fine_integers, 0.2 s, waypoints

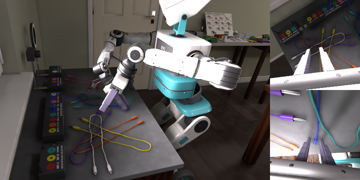R 366 70 737, -52 26 -81, -45 -89 0, 30. L 535 322 922, 38 -18 -91, -42 -91 0, 30. Base. Camera 668 994 1370, -31 -82 -47, -95 31 9
36585,6980,73676,-27844,6659,8975,2968,53482,32210,92196,29098,-6383,6456,3027,0,0,0

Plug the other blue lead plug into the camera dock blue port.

36598,6946,73681,-27850,6671,8959,0,53504,32191,92151,29036,-6492,6529,3027,12,-6,4
